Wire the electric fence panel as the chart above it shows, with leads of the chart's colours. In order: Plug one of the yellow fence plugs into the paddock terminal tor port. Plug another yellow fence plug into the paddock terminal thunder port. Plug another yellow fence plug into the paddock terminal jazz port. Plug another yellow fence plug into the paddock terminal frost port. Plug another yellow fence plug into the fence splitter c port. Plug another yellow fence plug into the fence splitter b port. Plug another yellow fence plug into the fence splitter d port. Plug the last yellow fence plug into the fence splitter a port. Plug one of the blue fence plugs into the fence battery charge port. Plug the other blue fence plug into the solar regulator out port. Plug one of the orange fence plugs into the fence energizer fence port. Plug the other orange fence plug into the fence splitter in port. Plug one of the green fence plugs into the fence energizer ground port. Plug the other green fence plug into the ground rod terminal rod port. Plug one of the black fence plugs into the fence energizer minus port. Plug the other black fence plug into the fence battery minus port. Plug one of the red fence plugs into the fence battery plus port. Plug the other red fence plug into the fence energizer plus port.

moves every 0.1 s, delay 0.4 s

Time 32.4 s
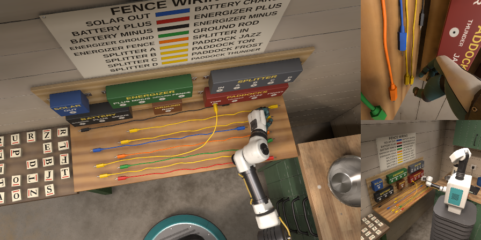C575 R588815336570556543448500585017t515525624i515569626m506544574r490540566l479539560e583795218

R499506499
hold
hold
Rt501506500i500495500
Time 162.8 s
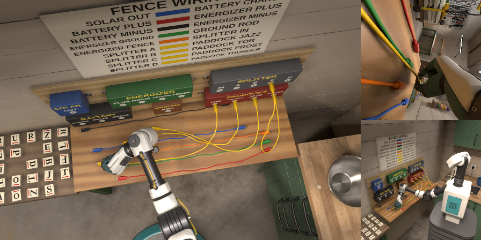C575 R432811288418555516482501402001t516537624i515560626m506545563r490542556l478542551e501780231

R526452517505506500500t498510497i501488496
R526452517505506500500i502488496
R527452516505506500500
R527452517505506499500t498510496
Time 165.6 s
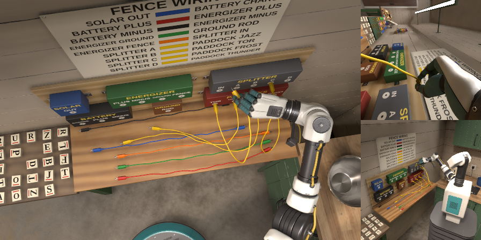C575 R552740328443548566420450468001t513536624i516560626m506545563r489543556l478542551e587745231

R519529507501512492500t501512495
R511523515501509494500t501512496
R503514517500505497500t501514495i502486496
R499506510t500512496i502487496
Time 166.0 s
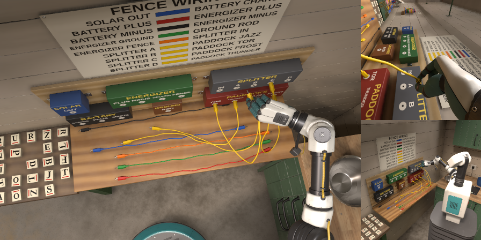C575 R563753330462552577410459483001t513536624i516560626m506545563r489543556l478542551e597741220

Rt500511497i502488497
Ri502488496
hold
hold
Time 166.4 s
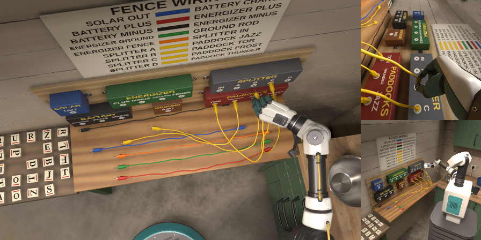C575 R568762336474554580406466493001t514536624i515560626m506545563r489543556l478542551e593746223

hold
R499498499
hold
hold
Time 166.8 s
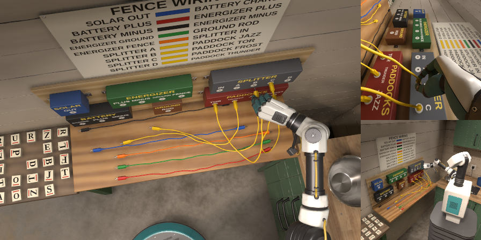C575 R568762336474554580406466493001t514536624i516560626m506545563r489543556l478542551e593746223

R497499500498502499500
R496499502496504499500
R495498504496504500500
R496497504
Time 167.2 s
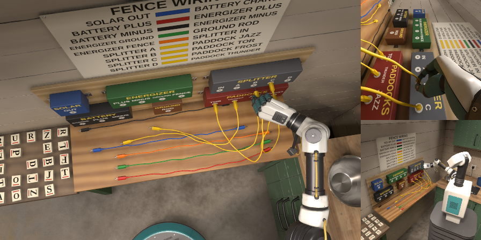C575 R568762336474554580406466493001t514536624i516560626m506545563r489543556l478542551e593746223

R498498504
R499498503
R498499503
R499498502
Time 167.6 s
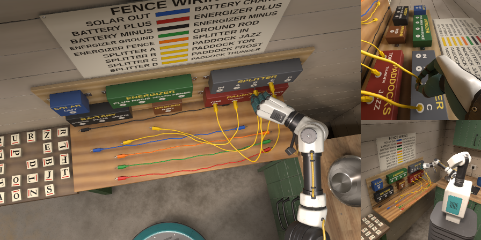C575 R567763338478558579406466498001t514536624i516560626m506545563r489543556l478542551e592748224

R499498502
R498498502t501513496
R498499502t501515495i502486496
Rt502517494i503484495
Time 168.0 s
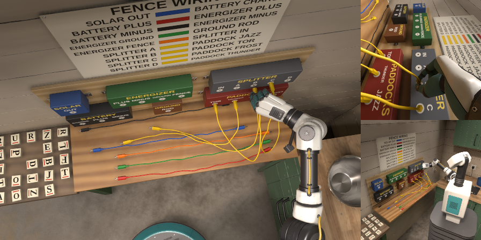C575 R567763340478558579406466499001t514536624i516560626m506545563r489543556l478542551e590749226

Rt501518493i503482494
Rt501520492i503480492
Rt501521491i503478491
Rt502521491
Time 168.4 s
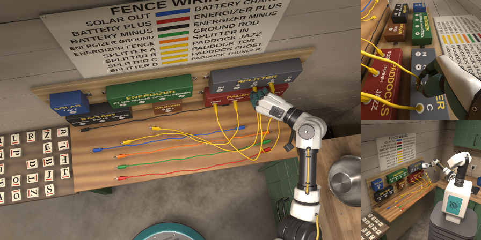C575 R567763341478558579406466498001t514537624i515560626m506545563r489543556l478542551e588750227

hold
Rt502520492
hold
R499498500t503525489i505474489
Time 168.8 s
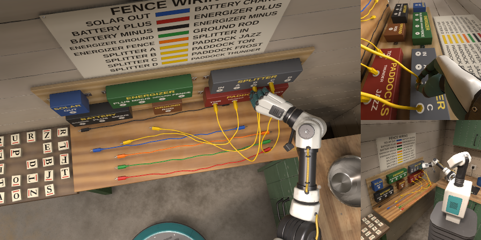C575 R567763341478558579406466498000t514537624i515560626m506545563r489543556l478542551e588750227

R499498504t505535481i507464481
R498498508t505536480i507463480
R497499509t505536480
R497499510
R497499510
R497499509
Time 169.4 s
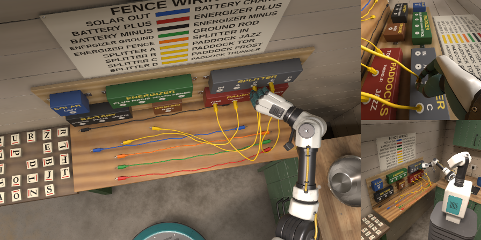C575 R566762342478558579406466498000t514538623i516560626m506545563r489543556l478542551e586750229

Rt505533483i506461478
R497499508
hold
R497499508501501500500
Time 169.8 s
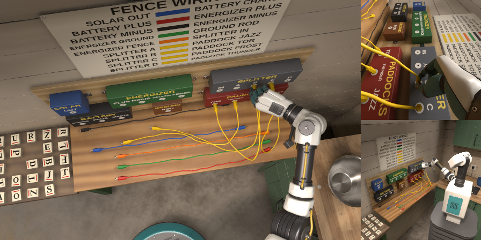C575 R566762343478558578406466498000t515539623i517560626m506545563r489543556l478542551e583751232

hold
hold
R498499504t503528487i505468484
R499499500t502521491i503474488
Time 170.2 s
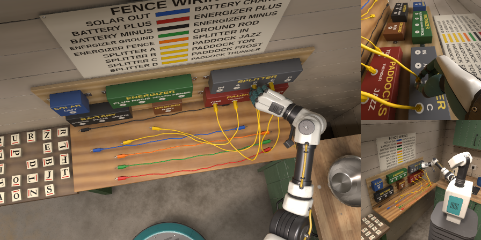C575 R566762343478558578406467498000t516538624i517559626m506545563r489543556l478542551e583751233

R499499499t502518493i503478491
R499499499t502515495i503481493
R499499498t501513496i500484494
R498500496t500511497i498486495
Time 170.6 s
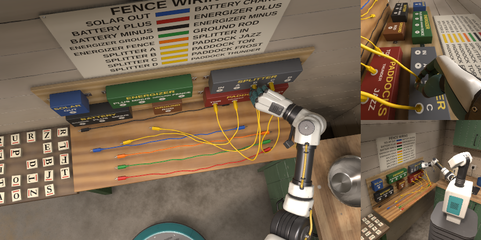C575 R566762343478558579406467498000t515537624i517559626m506545563r489543556l478542551e584751231

Rt501510497i499487496
Rt503509497i502490497
Rt502505499i501493498m500500501r500500501l501500501
Rm500500503r500499502l501499502
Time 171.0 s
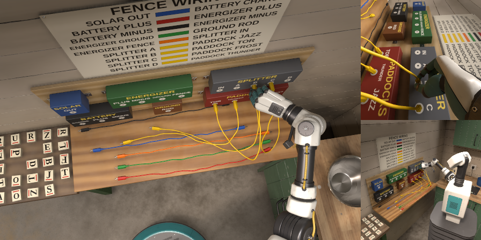C575 R566763342478557579406466498001t514535624i516559626m506545563r489543556l478542551e586750229

Rr500499503
Rt502507498i501492498m500500503l501499502
Rt502506498i501493498m500500501r500500501l500500501
R499498499t500502499i500498499m500500499r500500499l500500499
R499498500t500498500i500501500
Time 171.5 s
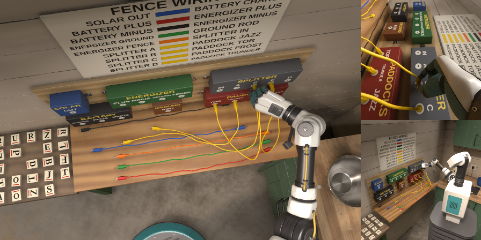C575 R566763342478557579406466498002t514535625i515560626m506544565r490542558l478541553e587750229

Rt500496500i500503500
Rt500494500i499505500
Rt500492500i499508499m500499503r500500503l500500502
R499497497t501495500m500499504r500500504l500499503
R501491487500499500500i500503499r500499503
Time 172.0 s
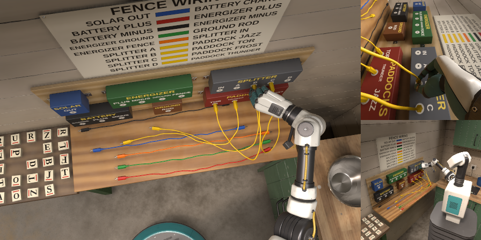C575 R566763343478557579406466498004t514534624i515562627m506545565r490541558l478541552e586751229

R500486477501498499500i500499500m500500502r500500502l501498503
R486485473502494498500m500500502r500500502l501499503
R469488473502490498500m500500502r500500502l501499503
R459490476502488498500m500500502r500500502
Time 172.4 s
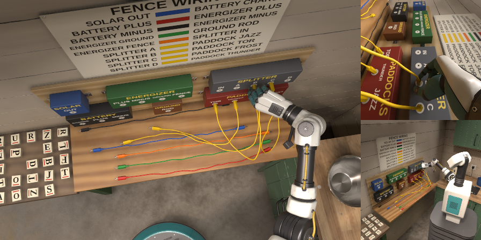C575 R566762342478557579406466498014t514527624i515569626m506543568r490541560l478540554e588749227

R455492478503486498500m500500502r500500502l500500502
R453493479503486497500m500500502r500500502
R452493479503485497500m500500502
R452492478503485497500m500500502r500499501
